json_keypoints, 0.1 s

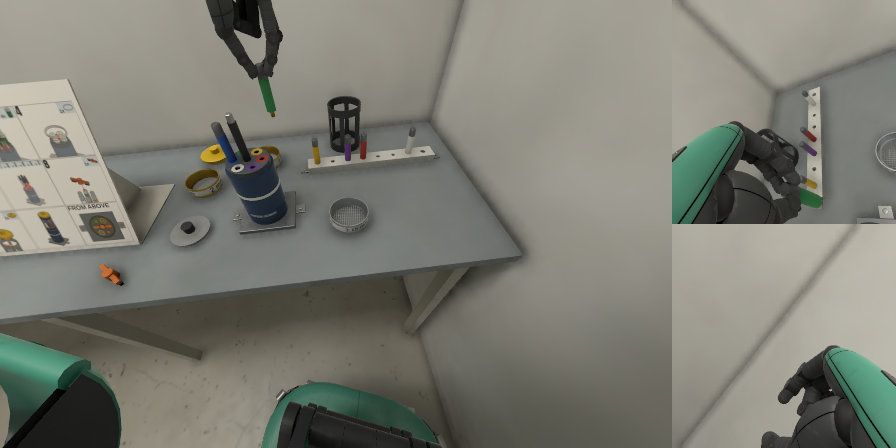R 481 -95 686, 58 0 -82, 82 -1 58, 17, tips 15 24 124, 15 70 126, 6 43 74, -10 40 66, -22 39 60. L 547 224 272, 1 0 -100, -72 70 -1, 6, tips 15 -37 124, 24 -57 126, 6 -59 125, -11 -42 56, -22 -42 51. Base. Head 13 38. Camera 188 19 386, 60 18 -78, 22 -97 -5
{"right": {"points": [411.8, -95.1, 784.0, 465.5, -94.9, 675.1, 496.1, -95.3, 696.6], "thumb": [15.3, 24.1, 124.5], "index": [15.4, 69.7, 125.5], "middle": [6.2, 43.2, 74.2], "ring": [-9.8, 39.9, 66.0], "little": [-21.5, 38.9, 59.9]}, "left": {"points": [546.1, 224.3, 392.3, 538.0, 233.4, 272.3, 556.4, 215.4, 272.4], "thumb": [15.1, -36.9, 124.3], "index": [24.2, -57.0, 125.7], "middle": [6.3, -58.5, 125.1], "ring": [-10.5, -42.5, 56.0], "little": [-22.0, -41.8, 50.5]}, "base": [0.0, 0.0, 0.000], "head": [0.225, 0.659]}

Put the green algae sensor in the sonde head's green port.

{"right": {"points": [412.0, -95.2, 783.9, 465.7, -95.0, 674.9, 496.4, -95.4, 696.6], "thumb": [15.2, 24.2, 124.5], "index": [15.3, 69.9, 125.5], "middle": [6.2, 43.3, 74.4], "ring": [-9.9, 39.9, 65.9], "little": [-21.3, 38.9, 59.9]}, "left": {"points": [515.4, 266.7, 386.9, 509.5, 274.6, 266.9, 521.5, 258.5, 266.9], "thumb": [16.9, -54.6, 117.7], "index": [22.2, -48.2, 122.6], "middle": [5.9, -50.4, 121.5], "ring": [-10.7, -42.7, 55.7], "little": [-21.6, -41.8, 50.4]}, "base": [0.0, -0.1, 0.000]}
